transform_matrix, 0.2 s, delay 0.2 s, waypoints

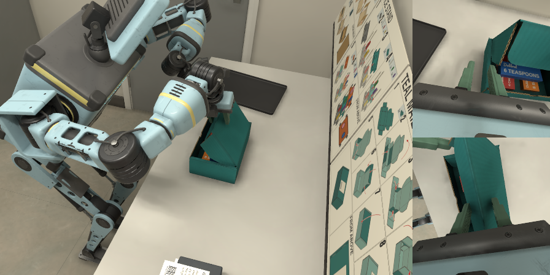R 544 -19 174, 15 32 -94, 99 -2 15, 41. L 505 142 119, 82 -4 -57, -6 -100 -2, 27. Base. Camera 702 -868 893, -17 71 -68, 96 26 4
right matrix: -0.030 0.988 0.152 0.544 0.948 -0.020 0.316 -0.019 0.315 0.154 -0.936 0.174; gripper: 0.041
left matrix: 0.571 -0.059 0.819 0.505 -0.051 -0.998 -0.036 0.142 0.819 -0.021 -0.573 0.119; gripper: 0.027
base: 0.000 0.000 0.000

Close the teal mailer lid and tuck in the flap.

right matrix: -0.106 0.907 0.407 0.522 0.951 -0.027 0.307 -0.019 0.289 0.419 -0.861 0.145; gripper: 0.040
left matrix: 0.738 -0.022 0.675 0.502 -0.015 -1.000 -0.016 0.177 0.675 0.002 -0.738 0.131; gripper: 0.030
base: 0.000 0.001 0.000
